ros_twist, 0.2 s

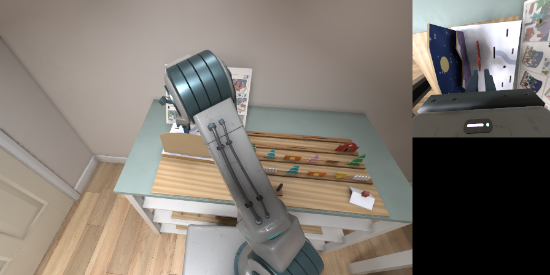R 549 264 932, 2 0 -100, 99 -11 2, 14. Base. Camera 0 154 1542, 64 3 -77, 5 -100 0

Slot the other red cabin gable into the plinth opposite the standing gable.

twist: {linear: {x: -0.004, y: -0.226, z: 0.004}, angular: {x: 0.00, y: 0.00, z: 0.00}}
gripper: {position: 0.019}
cmd_vel: {linear: {x: 0.000, y: 0.000}, angular: {z: 0.00}}
